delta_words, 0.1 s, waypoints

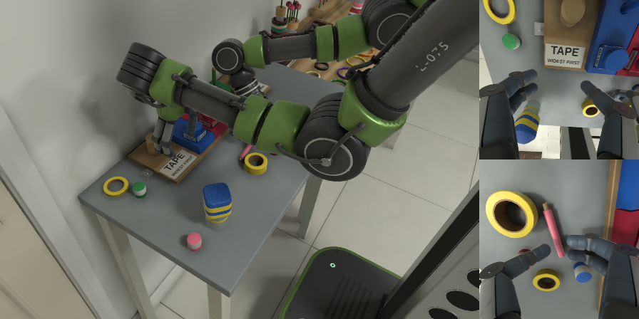R 45 662 699, -2 100 1, -81 -2 59, 22, tips 0 -20 130, 12 19 130, -12 19 131. L -118 577 602, 0 100 0, 53 0 85, 65, tips 0 42 145, 12 -41 146, -12 -40 146. Base. Camera 689, 2 72 69, 100 -3 0

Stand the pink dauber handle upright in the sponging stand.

R right 1 near 1 tipright 1 close 1t500500500i500500500m500501499 L right 1 up 1 away 1 open 1t500500500i500500500m500500500 B500499500
